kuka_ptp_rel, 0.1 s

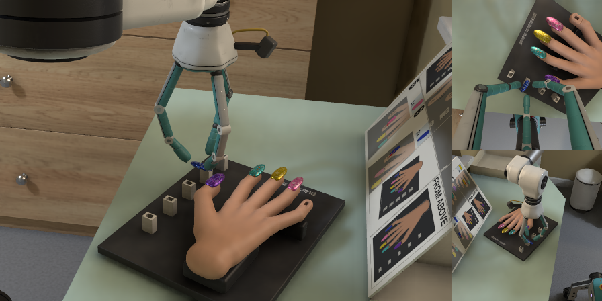R joints 99 28 -99 94 -89 82 9, 526 -24 61, 0 0 -100, -55 -84 0, 30, tips 0 -21 199, 19 11 200, -19 11 199. Torso joints 258. Camera 513 -759 509, 6 86 -51, 100 -4 4

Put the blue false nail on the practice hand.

PTP_REL {A1 -0.35, A2 -0.01, A3 -0.17, A4 -0.06, A5 -0.33, A6 -0.32, A7 0.00}
